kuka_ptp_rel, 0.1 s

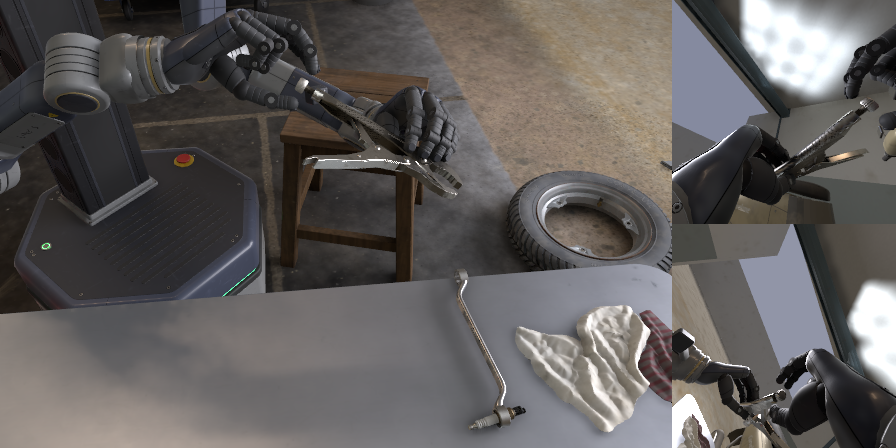R joints 42 14 -58 118 50 -34 -61, 509 -9 773, 83 34 -44, 12 67 73, 30, tips 15 24 124, 24 69 126, 6 70 126, -10 40 66, -22 39 60. L joints -32 26 43 62 123 -53 -95, 632 37 709, 61 -80 2, -40 -32 -86, 9, tips 15 -35 124, 21 -58 125, 4 -60 125, -13 -60 122, -28 -58 109. Torso joints 280. Camera 896 -406 1103, -46 54 -71, 77 64 -1

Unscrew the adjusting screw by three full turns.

R: PTP_REL {A1 -2.67, A2 -2.49, A3 1.46, A4 0.42, A5 -6.58, A6 2.98, A7 7.15}
R: GRIP(30.4)
L: GRIP(0.0)
